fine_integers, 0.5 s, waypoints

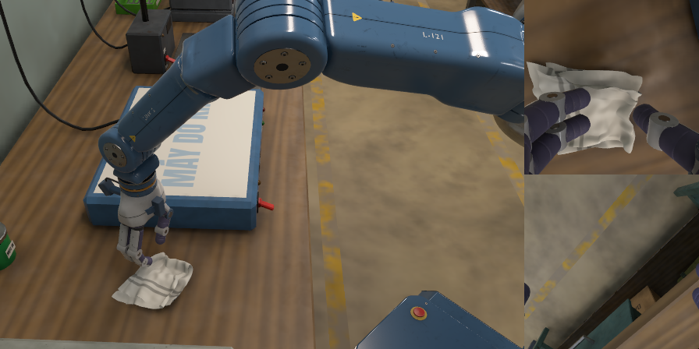R 659 -225 942, 0 0 -100, 0 100 0, 126, tips 0 -75 146, 12 74 147, -12 74 147. L 486 581 863, 0 0 -100, 32 -95 0, 33, tips 0 26 145, 12 -25 147, -12 -25 147. Camera -88 850 1549, 55 -52 -65, -68 -73 1
65868,-22506,94162,1,-31372,1,12610,0,-7487,14559,1152,7361,14675,-1151,7361,14675,48631,58120,86255,-30975,-5058,-57,3324,0,2566,14546,1152,-2474,14699,-1152,-2462,14659

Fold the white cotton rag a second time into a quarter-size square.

65879,-22511,94187,0,-31394,0,12610,0,-7487,14560,1151,7360,14675,-1152,7360,14675,48204,61568,85543,-31191,-5902,-99,2622,0,1983,14442,1152,-1893,14585,-1151,-1997,14559
